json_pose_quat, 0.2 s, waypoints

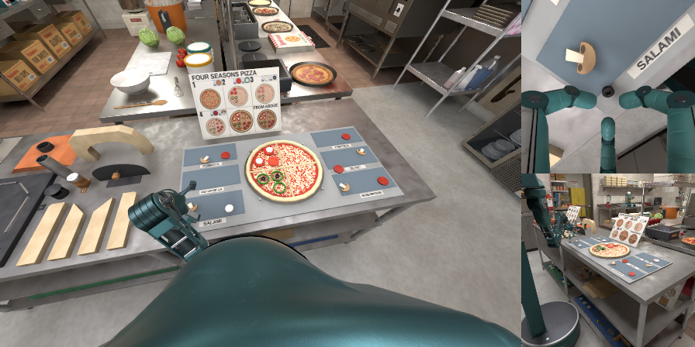R 363 214 55, 0 0 -100, -98 -22 0, 31, tips 0 -24 137, 21 12 137, -21 12 137. Base. Head -10 55. Camera 101 -13 650, 56 -10 -82, -18 -98 0
{"arm": {"position": [0.363, 0.214, 0.055], "rotation": [0.001, 0.780, -0.626, -0.002], "gripper": 0.031, "thumb": [0.000, -0.024, 0.137], "index": [0.021, 0.012, 0.137], "middle": [-0.021, 0.012, 0.137]}, "base": [0.000, 0.000, 0.000], "head": [-0.183, 0.959]}

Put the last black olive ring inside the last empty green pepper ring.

{"arm": {"position": [0.363, 0.215, 0.045], "rotation": [-0.001, 0.781, -0.624, 0.000], "middle": [-0.020, 0.012, 0.137]}, "head": [-0.181, 0.959]}
